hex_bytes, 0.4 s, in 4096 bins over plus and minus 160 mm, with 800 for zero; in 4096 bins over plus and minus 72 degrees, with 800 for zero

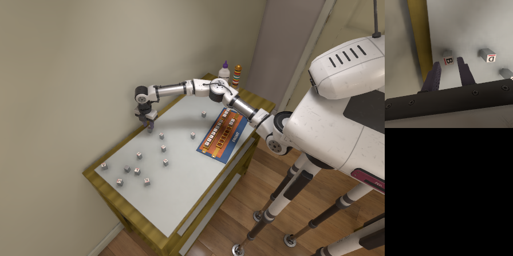R -231 901 782, 0 100 1, 91 0 -42, 33. Base. Camera 967, 1 76 65, 100 -1 0

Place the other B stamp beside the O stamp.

7FD7FD8ED800800800B21800800800
